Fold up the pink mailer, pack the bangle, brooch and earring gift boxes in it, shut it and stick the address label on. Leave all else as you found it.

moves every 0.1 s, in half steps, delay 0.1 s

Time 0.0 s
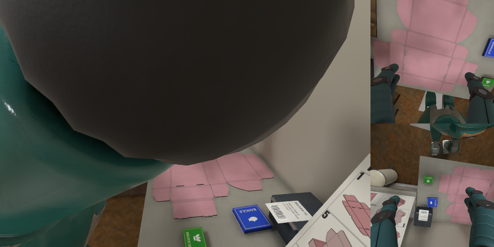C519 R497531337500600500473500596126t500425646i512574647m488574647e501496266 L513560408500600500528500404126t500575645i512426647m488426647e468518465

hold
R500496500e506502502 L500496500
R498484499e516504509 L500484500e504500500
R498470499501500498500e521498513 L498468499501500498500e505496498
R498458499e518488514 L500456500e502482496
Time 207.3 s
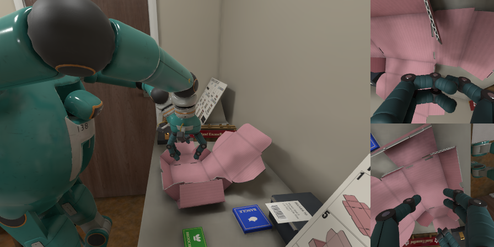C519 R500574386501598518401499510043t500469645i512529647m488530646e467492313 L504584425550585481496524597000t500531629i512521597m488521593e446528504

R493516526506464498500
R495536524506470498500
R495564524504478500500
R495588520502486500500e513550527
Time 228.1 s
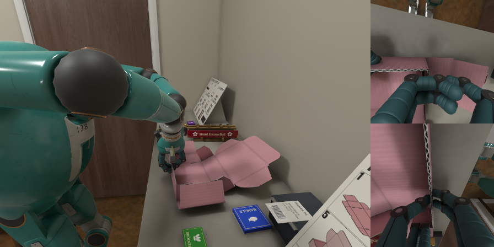C519 R486593398494595531402500481000t500492644i512506646m488506646e469507315 L490595423495599516482484597000t500531629i512524590m488522592e459523478

hold
hold
L502498506504500500500
L512476509504500498500
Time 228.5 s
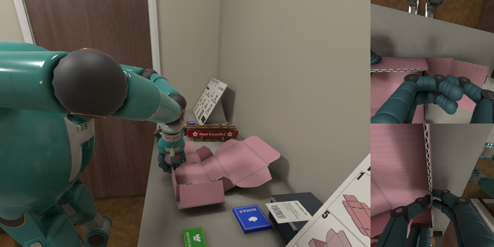C519 R486593398494595531402500481000t500492644i512506646m488506645e469507315 L490595423495599516482483597000t500531629i512523590m488522592e459523478

R500512502 L545460512502500492500
L579456516503500486500
L593468519503500484500
L595478519503500482500
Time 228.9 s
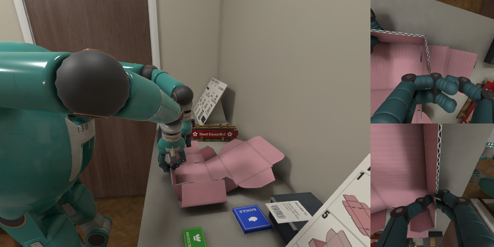C519 R486593398494595531402500481000t500493643i512506646m488507646e470507315 L502587426502598518480483596000t500531629i512521597m488521593e460519477

Rt500524485i500476487m500476487 L599492519503500484500e506486462
L597506519503502488500e507496448
L577512514502502492500e504506452
L550514510502500496500e504510462
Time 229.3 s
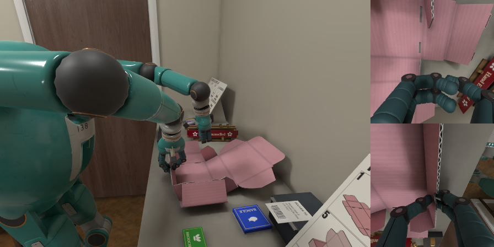C519 R486594398494595531402500481000t500493643i512506647m488507646e469507315 L523585430511597520479483596000t500531629i512521597m488521593e462516469

L526510505
hold
hold
L500504500
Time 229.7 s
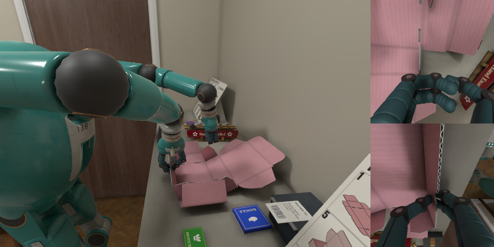C519 R486594398494595531402500481000t500493643i512506647m488507646e469507315 L527586431513597521479482596000t500531629i512521597m488521593e462517464

L506506500
L532518498500506496500
L554530497500510494500
L542538496502506494500
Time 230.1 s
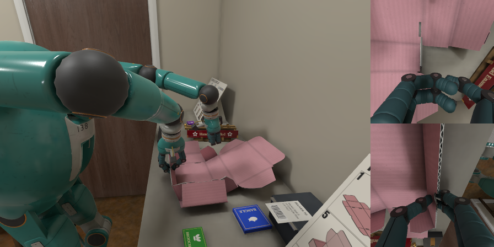C519 R486594398494595531402500481000t500493643i512506647m488507646e469507315 L532589431515597520481483597000t500531629i512521597m488521593e462518461

L516538499502502494500
L496530500
L482516497
Rt500523486m500475486 L472504497498500504500
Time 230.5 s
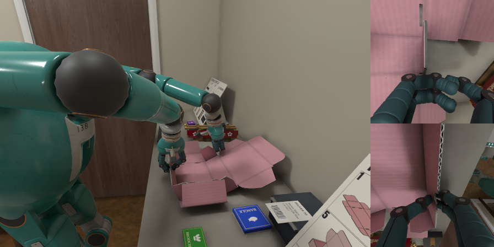C519 R486594398494595531402500481000t500493643i512506647m488507646e469507315 L535595430518596521482482597000t500531629i512521596m488521593e461523454

L466498494498500510500
L462500494
L460500494500500504500
L460504496
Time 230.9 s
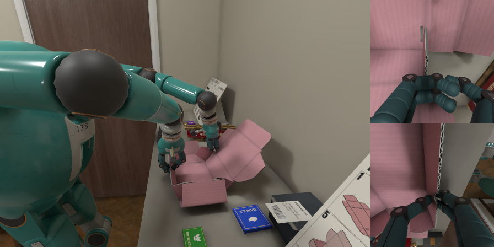C519 R486594398494595531402500481000t500493643i512506647m488507646e469507315 L528593429515597520483483597000t500531629i512522594m488521593e462521461

L464506494e501494530
L476508497
hold
hold
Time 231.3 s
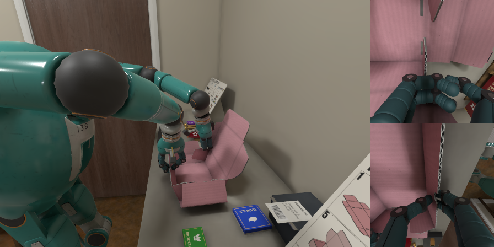C519 R486594398494595531402500481000t500493643i512506647m488507646e469507315 L522592428514597519483483597000t500531629i512522594m488522593e462520467

hold
hold
hold
hold
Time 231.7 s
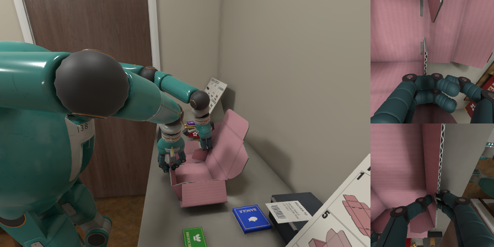C519 R486594398494595531402500481000t500493643i512506647m488507646e469507315 L522592428514597519483483597000t500531629i512522595m488522593e462520468

Rt500523487m500474485
hold
hold
L484510499
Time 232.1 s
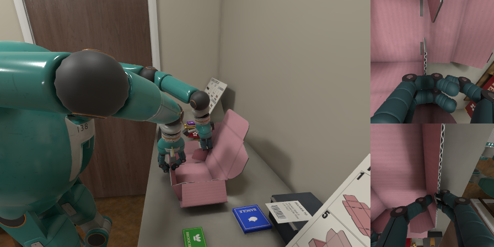C519 R486594398494595531402500481000t500493643i512506647m488507646e469507315 L522593428514597519483483597000t500531629i512522595m488522593e462520468

L472514499
L468518498
L470520499
L476522499
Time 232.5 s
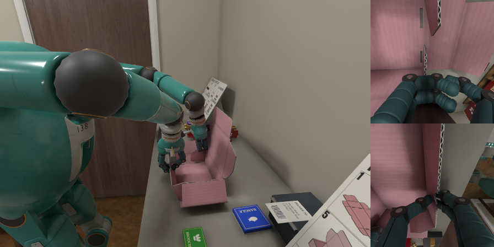C519 R486594398494595531402500481000t500493643i512506647m488507646e469507315 L517594428514597519483483597000t500531629i512522595m488522593e461520471

L480524499
R506508500
R510508500
R512510501 L494518502
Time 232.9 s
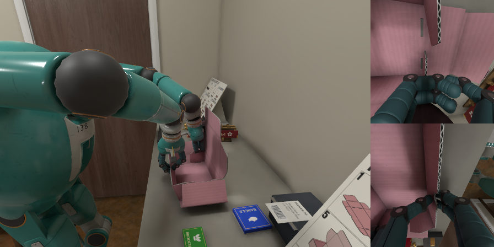C519 R487594398494595531402500481000t500493643i512506647m488507646e469507315 L514595427514597519483484597000t500531629i512523593m488522593e461521473

R514510501
R514510501
R514512501
R512512501
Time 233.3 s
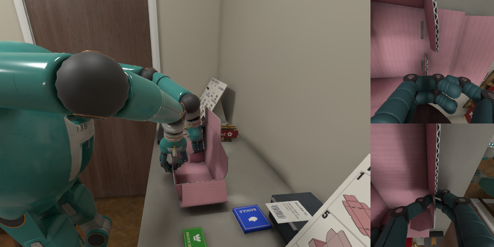C519 R488593399494595531402499481000t500493643i512506647m488507646e470508316 L513595427514597519483484597000t500531629i512523592m488522592e460521473

hold
hold
hold
L496518502502502504500
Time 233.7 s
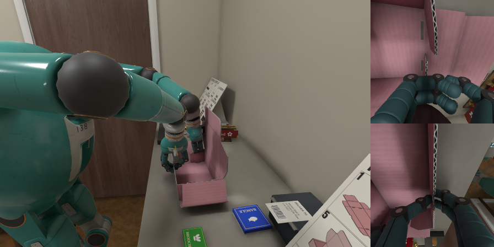C519 R489593399493595531402499481000t500493644i512506647m488506646e470508316 L513595427514597519483484597000t500531629i512523593m488522592e460521473

R508512500 L490518502502504506500
L484520501502506506500
R508514500 L480520501502508506500
L474520501501510512500
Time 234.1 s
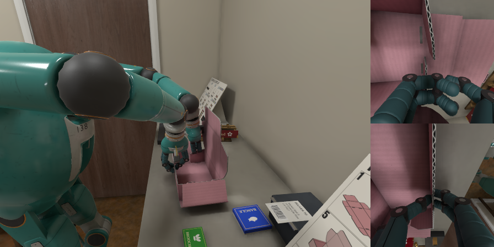C519 R489593399493595531402499481000t500493644i512506647m488506645e470508316 L511595427513597518487483598000t500531629i512522595m488523590e460522474

Rt500523487i500475486 L470522501501510518500
L468522500501508522500
L470524501501506522500
L484522501
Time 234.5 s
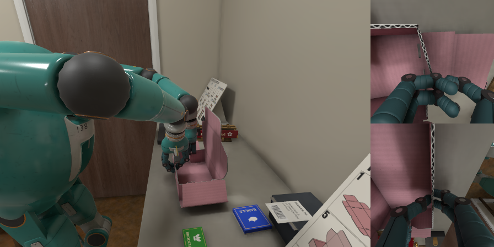C519 R489593399494595531402499481000t500493644i512506647m488506645e470508316 L505597426503598517495483598000t500531629i512522596m488523589e460522474

L490524500502500506500i500499502
L494524500
L496524500
Li500498504
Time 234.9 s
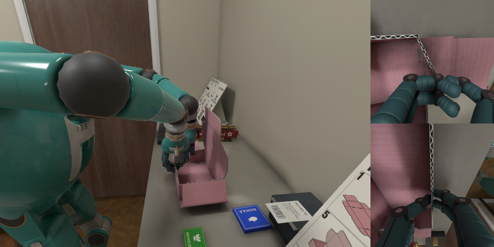C519 R489593399494595531402500481000t500492644i512506647m488506645e470508316 L504597426500599517496483598000t500531629i512523593m488523589e460523474

hold
hold
hold
hold
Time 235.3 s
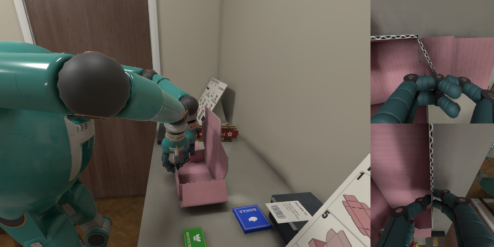C519 R489593399494595531402500482000t500492644i512506646m488506645e470508316 L504598426500599517496483598000t500531629i512523592m488523588e460523474

hold
hold
hold
hold
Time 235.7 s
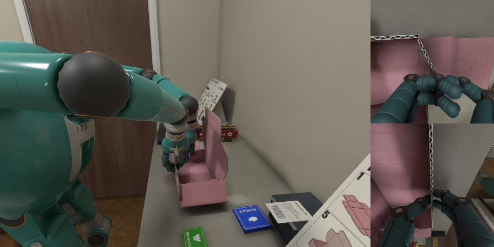C519 R489593399494595531402500482000t500492644i512506646m488505645e470508316 L504598426500599517496483598000t500531629i512523591m488523589e460524474

L496520498502492502500
L496520496502486502500
L498520494502484504500
L498520494500482504500
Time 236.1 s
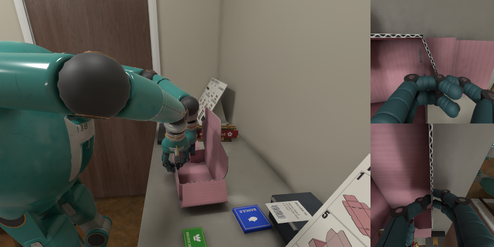C519 R489593399494595531402500481000t500492644i512506646m488505645e470508316 L504598426499598517490483598000t500531629i512524591m488523589e460524473

L498520494500482502500
L500520496502484502500
L502518500502488502500
hold
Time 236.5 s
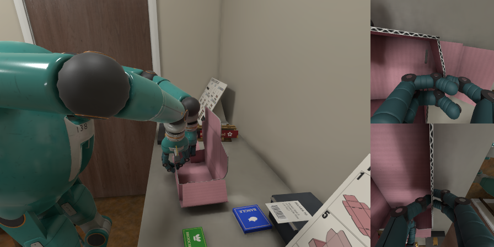C519 R489593399494595531402500481000t500492644i512506646m488505645e470508316 L503598424497599516479483596000t500531629i512521596m488524587e460525471

hold
L502512504502502502500
R502514498 L504508506504504500500
R500514498 L510506508504506498500
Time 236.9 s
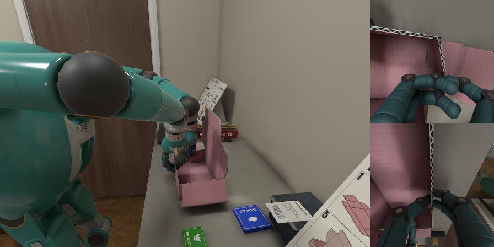C519 R489593399494595531402500481000t500492644i512506646m488505645e470508316 L503598424498599517478483596000t500531629i512521597m488524588e460525472

L518504509502506496500
R500514498 L518502509502506496500e502490498
L514502507502504496500
hold
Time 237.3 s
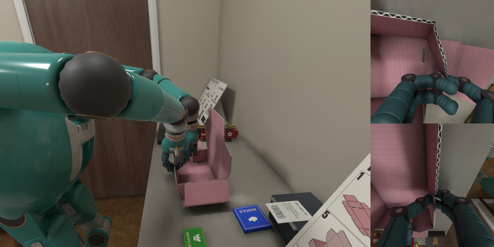C519 R489593399494595531402500481000t500493644i512506646m488506646e470508316 L506597426503598518482483597000t500531629i512521597m488522591e460523472

hold
L502508502500500502500
hold
L502506502
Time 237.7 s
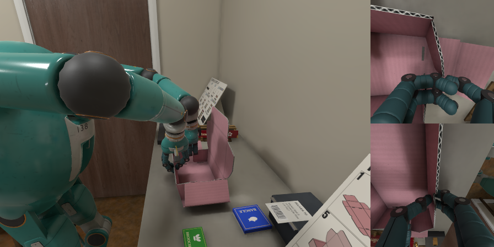C519 R489593399494595531402500481000t500493644i512506646m488506646e470508316 L506597426504598518483483597000t500531629i512521597m488522591e460522472

R498512498 L504492504
R496512498 L504478504498500502500
R496512496 L496472502486500505500
R494512496 L486474499474500509500
